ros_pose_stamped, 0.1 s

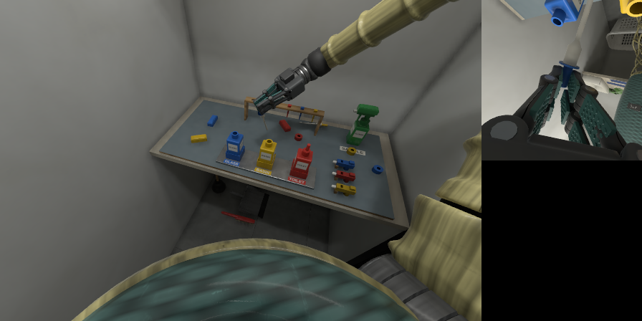R 651 -211 282, -17 87 -46, -97 -24 -10, 10. Camera 125 -18 643, 63 -14 -76, -22 -97 0
pose: {position: {x: 0.6515, y: -0.2111, z: 0.2815}, orientation: {x: -0.689, y: 0.507, z: 0.380, w: 0.352}}
gripper: {position: 0.0100}

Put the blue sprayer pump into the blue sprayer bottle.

pose: {position: {x: 0.6696, y: -0.1597, z: 0.3112}, orientation: {x: -0.613, y: 0.491, z: 0.466, w: 0.406}}
gripper: {position: 0.0000}
